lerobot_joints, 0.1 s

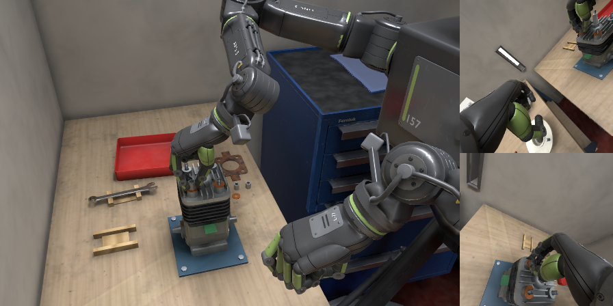R joints 105 38 -107 115 58 -88 105, 501 -165 203, 5 -2 -100, 90 -43 6, 4, tips 13 36 124, 25 56 126, 6 54 125, -10 41 57, -22 42 51. L joints 100 54 -93 128 67 -68 57, 434 135 233, 1 1 -100, -92 39 0, 18, tips 17 -23 106, 17 -70 108, 6 -44 74, -10 -40 66, -21 -39 60. Torso joints 432. Base. Camera 666 440 706, -31 -76 -57, -93 38 0
{"right_j1.pos": 104.6, "right_j2.pos": 38.2, "right_j3.pos": -106.9, "right_j4.pos": 115.4, "right_j5.pos": 57.6, "right_j6.pos": -87.6, "right_j7.pos": 105.5, "right_grip.pos": 4, "right_thumb_x.pos": 13.3, "right_thumb_y.pos": 36.5, "right_thumb_z.pos": 124.3, "right_index_x.pos": 24.6, "right_index_y.pos": 56.2, "right_index_z.pos": 125.6, "right_middle_x.pos": 6.0, "right_middle_y.pos": 54.1, "right_middle_z.pos": 125.0, "right_ring_x.pos": -9.9, "right_ring_y.pos": 41.3, "right_ring_z.pos": 56.7, "right_little_x.pos": -21.6, "right_little_y.pos": 41.7, "right_little_z.pos": 51.2, "left_j1.pos": 100.1, "left_j2.pos": 54.0, "left_j3.pos": -93.2, "left_j4.pos": 127.8, "left_j5.pos": 67.1, "left_j6.pos": -68.1, "left_j7.pos": 56.7, "left_grip.pos": 19, "left_thumb_x.pos": 17.0, "left_thumb_y.pos": -23.5, "left_thumb_z.pos": 106.4, "left_index_x.pos": 17.3, "left_index_y.pos": -69.7, "left_index_z.pos": 107.5, "left_middle_x.pos": 6.5, "left_middle_y.pos": -43.8, "left_middle_z.pos": 74.1, "left_ring_x.pos": -9.7, "left_ring_y.pos": -40.4, "left_ring_z.pos": 65.8, "left_little_x.pos": -21.0, "left_little_y.pos": -39.3, "left_little_z.pos": 59.5, "t1.pos": 431.7, "forward.pos": 0.0, "left.pos": 0.0, "turn_left.pos": 0.0}

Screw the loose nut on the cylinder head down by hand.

{"right_j1.pos": 105.0, "right_j2.pos": 26.2, "right_j3.pos": -109.5, "right_j4.pos": 106.1, "right_j5.pos": 65.5, "right_j6.pos": -102.9, "right_j7.pos": 128.7, "right_grip.pos": 0, "right_thumb_x.pos": 17.8, "right_thumb_y.pos": 51.5, "right_thumb_z.pos": 119.3, "right_index_x.pos": 22.2, "right_index_y.pos": 46.9, "right_index_z.pos": 122.0, "right_middle_x.pos": 5.8, "right_middle_y.pos": 49.0, "right_middle_z.pos": 122.7, "right_ring_x.pos": -10.5, "right_ring_y.pos": 41.7, "right_ring_z.pos": 56.3, "right_little_x.pos": -21.1, "right_little_y.pos": 41.3, "right_little_z.pos": 51.4, "left_j1.pos": 100.0, "left_j2.pos": 54.0, "left_j3.pos": -93.3, "left_j4.pos": 127.7, "left_j5.pos": 66.9, "left_j6.pos": -67.9, "left_j7.pos": 56.6, "left_grip.pos": 19, "left_thumb_x.pos": 17.2, "left_thumb_y.pos": -22.9, "left_thumb_z.pos": 106.5, "left_index_x.pos": 17.3, "left_index_y.pos": -69.8, "left_index_z.pos": 107.5, "left_middle_x.pos": 6.5, "left_middle_y.pos": -43.9, "left_middle_z.pos": 73.6, "left_ring_x.pos": -9.7, "left_ring_y.pos": -40.4, "left_ring_z.pos": 65.8, "left_little_x.pos": -20.7, "left_little_y.pos": -39.3, "left_little_z.pos": 59.7, "t1.pos": 432.5, "forward.pos": 0.1, "left.pos": 0.0, "turn_left.pos": 0.0}
